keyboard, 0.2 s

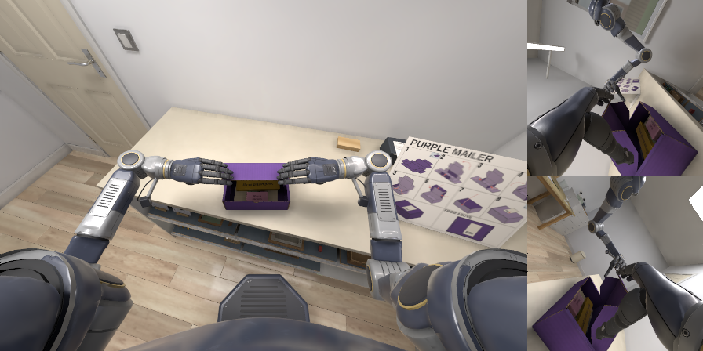R 99 476 323, -68 69 26, -73 -58 -36, 96, tips 16 -16 121, 21 110 123, 4 110 124, -12 110 120, -28 107 100. L -150 478 322, 68 69 25, -73 58 36, 96, tips 15 16 121, 21 -110 122, 4 -109 124, -12 -110 120, -28 -107 100. Base. Head 0 54. Camera 651, 0 81 59, 100 0 0

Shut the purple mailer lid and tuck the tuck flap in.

R> d8 r28 w1 l1 thumb -2 4 2 index 0 -5 1 middle 0 -3 1 ring 0 -3 1 little 0 -3 2 L> a10 r28 s2 q1
